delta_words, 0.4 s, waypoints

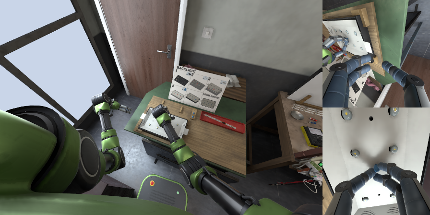R 13 818 435, -2 100 -7, -38 -7 -92, 0, tips 0 -10 145, 12 11 147, -12 0 143. L -245 752 504, 69 72 10, -64 54 54, 22, tips 0 20 145, 12 -19 147, -12 -19 147. Base. Camera 1710, 0 82 58, 100 0 0

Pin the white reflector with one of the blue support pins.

R down 4 away 2 tipaway 0t500509496i500482492m500498498 L right 0 close 1t500500500i500500500m500500500 B500500500
